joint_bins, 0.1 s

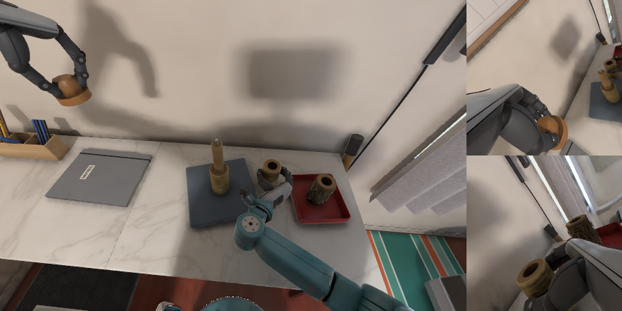R joints 24 7 -61 87 119 88 -9, 524 -86 75, 95 17 -26, 17 -99 0, 51, tips 15 11 124, 21 77 126, 4 78 126. L joints 143 77 -106 116 101 -75 16, 444 322 402, 0 0 -100, -91 42 0, 26, tips 16 -26 124, 22 -66 125, 4 -69 125. Torso joints 281. Base. Head 5 50. Camera 155 6 581, 64 5 -77, 8 -100 0

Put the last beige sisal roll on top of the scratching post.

128 128 128 128 128 128 128 88 129 138 124 128 122 126 128 125 127 128 128 128 128 128 128 128 30 128 128 128 128 128 128 128 128 128 128 128 128 128 128 128
